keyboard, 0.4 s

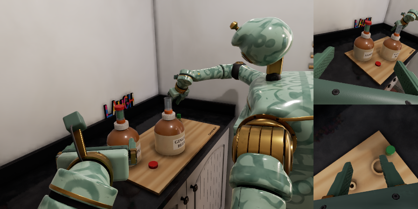R 74 399 1159, -30 82 48, 85 0 52, 50. L -129 226 400, -12 19 97, 99 6 11, 110. Base. Camera 1450, -2 33 95, 100 6 0

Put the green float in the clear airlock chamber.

R> d30 f46 w55 e10
